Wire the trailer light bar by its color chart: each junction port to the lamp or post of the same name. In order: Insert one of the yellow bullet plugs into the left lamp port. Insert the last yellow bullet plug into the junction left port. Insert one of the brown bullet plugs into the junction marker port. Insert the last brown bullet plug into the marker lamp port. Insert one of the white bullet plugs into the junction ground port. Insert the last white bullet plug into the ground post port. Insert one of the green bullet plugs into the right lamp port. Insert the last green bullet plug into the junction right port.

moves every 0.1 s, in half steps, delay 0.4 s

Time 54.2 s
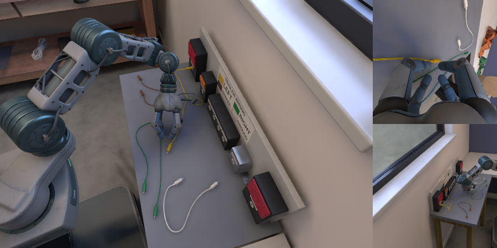C558 R482676348496574433426453452030t500475658i524500657m500524657r475500657e442588366

R501520490498500500500
hold
R500504500
Rr499500501
hold
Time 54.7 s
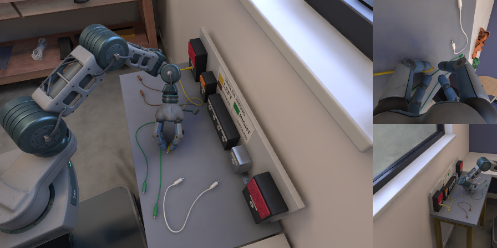C558 R484680338496567426427447456030t500475658i524500657m500524657r475500657e446592365

Rt500503501i496500500m500495500r503500501
R500504502498500500500r503500501
R500504504494500501500t500504500r504500500
R500502504494500501500t500503500i496500500m500496500r499500500
R500502502494500501500t500502499i497500499m500497499r503500499
Ri498500499
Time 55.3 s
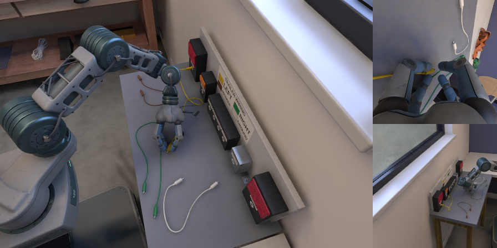C558 R484681338496567426427448456027t500478657i523500657m500524657r478500657e446593365

R500502502498500500500t500503499i498500499m500497499r505500499
R500502500498500500500m500498499
hold
R499502492500498500500
R499502486500494500500
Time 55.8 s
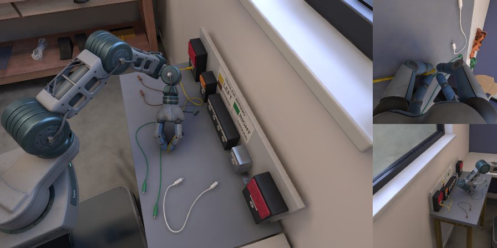C558 R484682338496564423427445459018t500481657i518500656m500518657r481500657e447597367

R498502478500492500500
R498502476500492500500
R494496480500494500500
R491490487500494500500
R477490492500494500500
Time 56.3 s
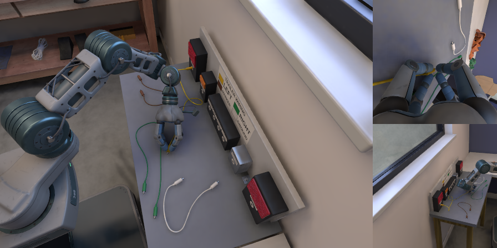C558 R484682337497563422428445458015t500482657i517500656m500516656r482500657e446597367

R463494493500492500500
R465500493
R478504496500496500500
hold
R498500500
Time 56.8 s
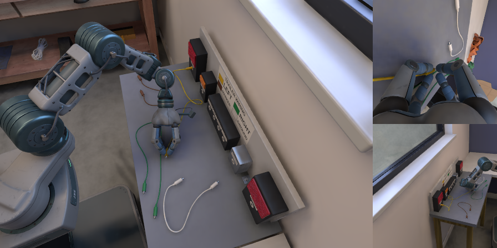C558 R481681333502563423431445453015t500481657i517500656m500516656r481500658e442590366

hold
hold
R500500500496504500500
R502502502494508501500t500500499i502500500m500502500r501500498
R502504504492514499500t500497500i505500501m500506501r497500499
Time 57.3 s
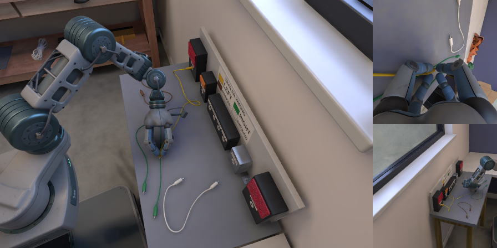C558 R476681332505563423432445451015t500481657i517500656m500516656r481500658e438587366

R502504504490518499500t500495500i507500502m500508502r495500500
R502504504490520501500t500495500r495500500
R500504504494518501500t500496500i504500501m500504501r496500501
hold
hold
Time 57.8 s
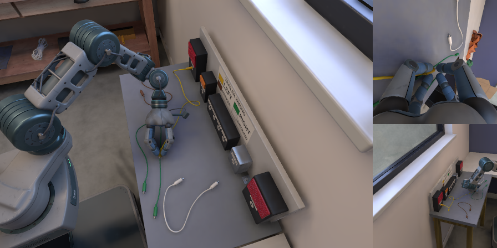C558 R476681333500560420430443457019t500480657i519500656m500518656r480500657e440591367

Rt500497501r497500501
Rr496500502
Rt500502501i494500500m500494500r502500501
R500504500t500503501r503500501
R500504500500498502500t500503501i494500500m500494500r504500501
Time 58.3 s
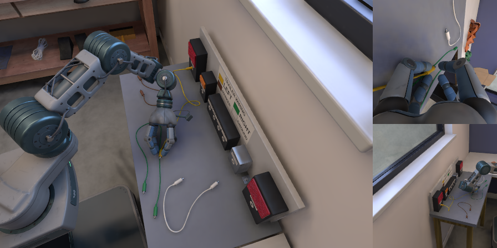C558 R476681333491556418425442468028t500477657i525500658m500524658r477500657e445599368

R500504500t500499500i495500499m500495499r502500500
R498504498500496500500t500506497i489500495m500489495r510500495
Rt500513493i480500489m500480489r520500489
R500504500t500518491i476500485m500476485r527500484
Rt500514493i484500490m500485490r522500487
R500500500t500508497i493500496m500493496r514500493
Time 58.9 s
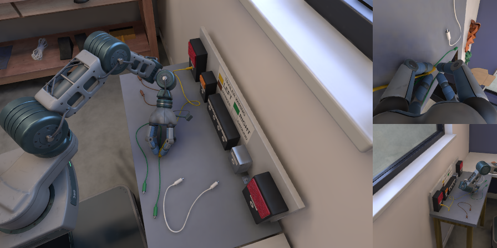C558 R476682333491556418425442468019t500480657i518500658m500518658r481500658e445599369

R500494500t500509496i491500495m500491495r516500492
R502488500500498500500t500508496i493500496m500493496r514500493
R506476503498488500500t500506497i496500498m500496498r511500495
R513464511498474500500
R522454522498452500500
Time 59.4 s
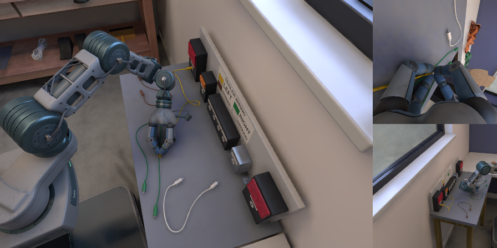C558 R476682333492556418426442467008t500483656i510500654m500509653r483500656e444599369

R533452527498432500500t500508497i494500497m500494497r512500494
R541460532498418498500t500509496i491500495m500491495r515500492
R545474534498410496500t500511495i488500494m500489494r517500491
R546486536498406496500t500513494i486500492m500487492r520500489
R546494536498406498500t500514493i484500490m500484490r522500487
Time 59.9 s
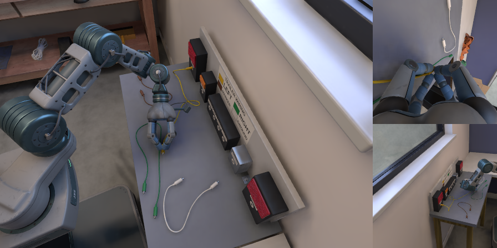C558 R479675336509555417434441453009t500482656i511500654m500510654r483500657e438591370

R545500534498408498500t500516491i482500488m500482488r524500485
R547502532500408496500t500515492m500483489
R547502532500408496500i483500489
R547502530500412498500
R547502526502428500500
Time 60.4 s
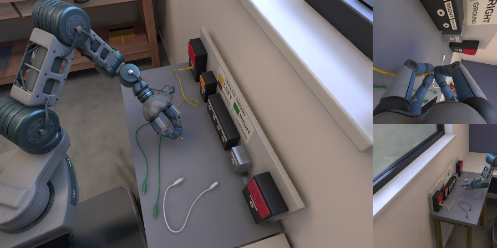C558 R493668346568553449487440421008t500483656i510500654m500509654r484500656e424575367

R546500522502446500500
R550500519502468498500
R552500515502484498500
R543500512
R531500507
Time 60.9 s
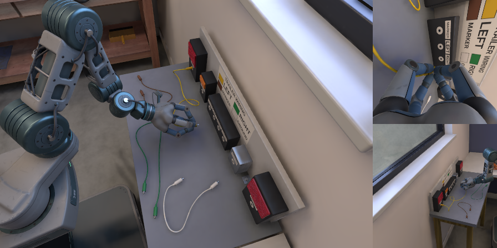C558 R506668356585551511545439435007t500483656i509500654m500509654r484500656e438571358

R516500504t500513493i486500491m500486491r521500488
Rt500508496i493500496m500493496r513500493
Rt500506498i496500498m500496498r510500495
hold
hold
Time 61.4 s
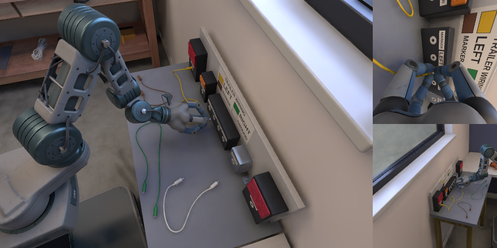C558 R518668360583550524554439442007t500483656i509500654m500509654r484500656e449570348

hold
R503506508497500506500
R503514516495502514500
R504518522496502516500
R506516524496500516500t500508496i493500496m500493496r513500494
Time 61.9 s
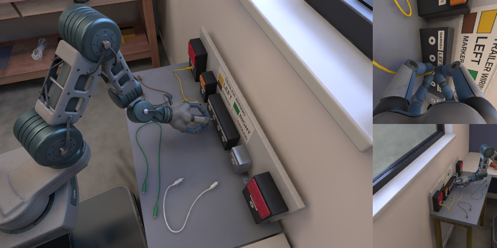C558 R518668360583550525554439442009t500482657i511500654m500510654r483500656e449569347

R510512517497500512500t500510495i491500494m500491494r515500492
R511506509499500506500t500511494i489500493m500489493r517500491
R511502505t500509495i491500495m500491495r514500492
R509500505t500505497i497500498m500497498r509500495
R508500503t500506497i496500498m500496498r510500495
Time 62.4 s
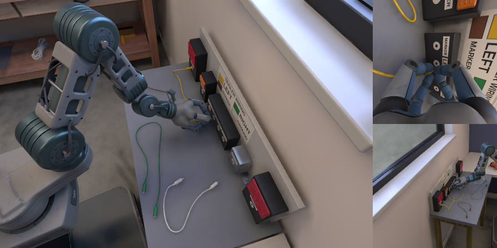C558 R519672364578559522559443443009t500482657i510500654m500510654r483500656e449567344

R508498503
R508500501t500509496i492500496m500492496r513500494
R508500501t500508496i489500494m500490494r513500493
Rt500507497i487500493m500487493r513500493
R500500500t500497504i505500504m500505504r495500504
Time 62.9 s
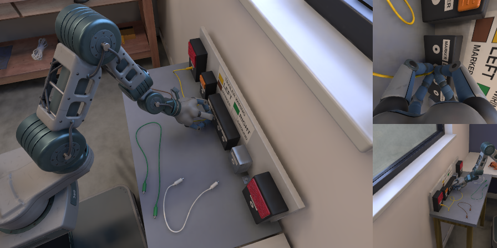C558 R522673366576561521561444444009t500482656i511500654m500510654r484500656e451567342

Rt500498502i499500500m500499500r501500500
Rt500497503i505500503m500505503r496500503
Rt500492501i510500501m500510501r491500501
R496496498t500490501i512500502m500512502r488500502
R494490499502498496500i513500501m500512501
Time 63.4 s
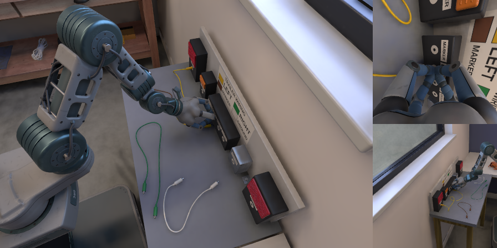C558 R523673366576561521561444444004t500488655i511500655m500511655r489500655e452567342

R492490499503498494500i511500501m500511501
R490496497503498492500i509500501r498500500
R486502495501500492500i504500501m500503501
R484506496501500492500i499500500m500498500
R487510495503500490500i497500500
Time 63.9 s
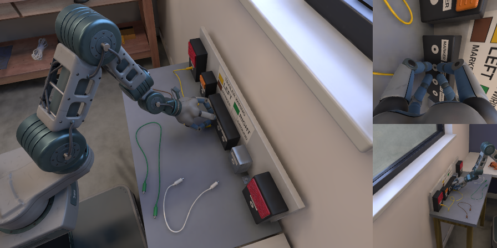C558 R522672366577561522561444444025t500477657i521500657m500521657r477500658e451566342

R490512497503500492500i497500500
R494508499501500494500i498500500
R498502500
hold
hold
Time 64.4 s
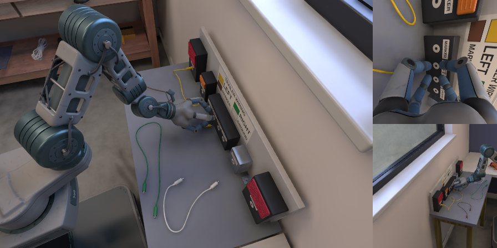C558 R519672365581554524557440443031t500476657i527500657m500526657r476500658e450570348

R504504498498506504500
R510510497499512506500
R512516497499514508500
R510520497499512508500
R508522495499510506500
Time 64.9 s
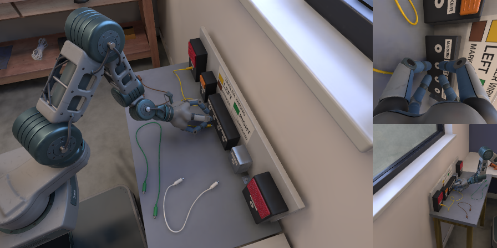C558 R518673365582551524555439443030t500476657i525500657m500525657r475500658e450573351

R506522495498506504500
R502520500
R500518498
hold
hold
